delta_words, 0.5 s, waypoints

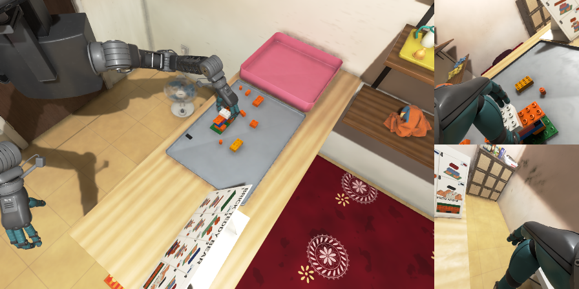R -470 770 220, 0 100 0, 21 0 -98, 96, tips 15 -12 123, 21 106 124, 4 106 125, -13 107 122. L 89 904 775, 1 100 2, -79 -1 62, 59, tips 15 -10 124, 24 -83 126, 7 -84 125, -10 -40 66. Base. Camera 1781, 5 83 55, 100 -5 0

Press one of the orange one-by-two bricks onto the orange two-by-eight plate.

R right 0 L up 25 close 1t500501500i500500500m499500500r500500500
